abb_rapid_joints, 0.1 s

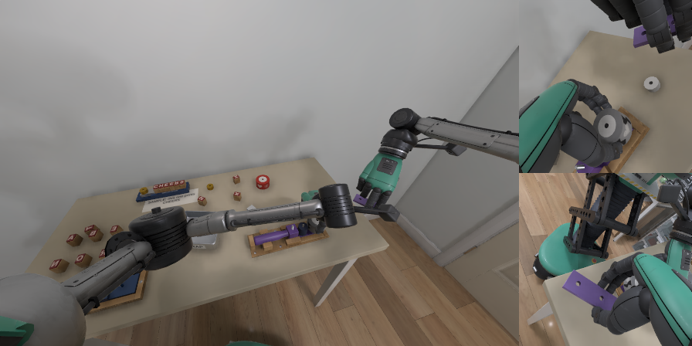R joints 101 39 -105 65 127 -102 -125, 502 -240 103, 0 -1 -100, -87 50 0, 25, tips 16 27 124, 23 67 125, 6 67 125, -10 43 56, -22 42 51. L joints 62 8 -74 101 19 -98 75, 462 -97 55, 0 1 -100, -100 0 0, 46, tips 15 -16 124, 23 -77 125, 6 -77 126, -10 -40 61, -20 -39 55. Torso joints 230. Base. Camera 150 14 489, 75 13 -65, 16 -99 -2
T_ROB_R: MoveAbsJ [101.5,39.3,-104.9,65.0,127.3,-102.0,-125.0], vmax, fine, tool0;
T_ROB_R: g_MoveTo 25.2;
T_ROB_R: Set_thumb [15.7,27.2,124.0];
T_ROB_R: Set_index [23.4,67.5,125.1];
T_ROB_R: Set_middle [5.7,67.4,124.7];
T_ROB_R: Set_ring [-10.2,43.0,56.0];
T_ROB_R: Set_little [-21.8,41.5,51.0];
T_ROB_L: MoveAbsJ [62.3,8.0,-73.8,100.7,18.7,-97.7,75.1], vmax, fine, tool0;
T_ROB_L: g_MoveTo 46.2;
T_ROB_L: Set_thumb [15.3,-15.5,124.4];
T_ROB_L: Set_index [23.4,-76.6,125.4];
T_ROB_L: Set_middle [6.2,-76.8,125.6];
T_ROB_L: Set_ring [-9.7,-39.7,61.1];
T_ROB_L: Set_little [-20.5,-38.9,54.9];
Set_torso [230.0];
Set_base [0.0,0.0,0.0];

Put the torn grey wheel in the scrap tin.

T_ROB_R: MoveAbsJ [101.6,39.4,-104.9,65.1,127.3,-102.0,-124.9], vmax, fine, tool0;
T_ROB_R: g_MoveTo 10.7;
T_ROB_R: Set_thumb [16.3,41.1,120.7];
T_ROB_R: Set_index [22.5,59.7,123.2];
T_ROB_R: Set_middle [6.3,60.9,122.6];
T_ROB_R: Set_ring [-10.6,42.5,55.5];
T_ROB_R: Set_little [-21.4,41.5,50.9];
T_ROB_L: MoveAbsJ [65.3,7.8,-72.0,102.6,21.8,-100.8,74.3], vmax, fine, tool0;
T_ROB_L: g_MoveTo 31.5;
T_ROB_L: Set_thumb [16.3,-31.1,121.6];
T_ROB_L: Set_index [22.5,-68.2,124.3];
T_ROB_L: Set_middle [6.2,-68.4,123.9];
T_ROB_L: Set_ring [-9.8,-39.8,59.1];
T_ROB_L: Set_little [-19.8,-38.8,54.4];
Set_base [0.1,0.2,0.0];
